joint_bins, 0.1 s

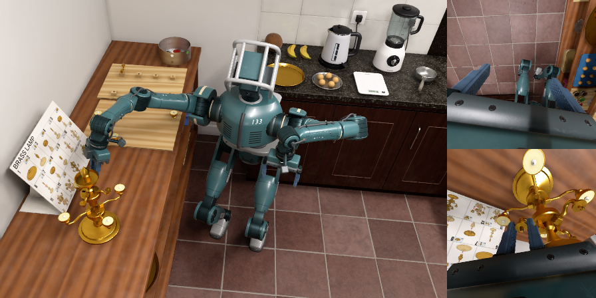R joints 122 40 -111 49 -83 93 -140, 600 -431 255, 23 -16 -96, 56 83 0, 21. L joints 147 47 -119 105 129 -97 50, 382 228 264, 0 0 -100, 0 -100 0, 110. Torso joints 245. Base. Camera 1476 343 1407, -70 -22 -68, -34 94 4

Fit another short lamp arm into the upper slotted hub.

127 129 128 130 128 127 129 0 128 128 128 128 128 128 128 255 128 128 128 128
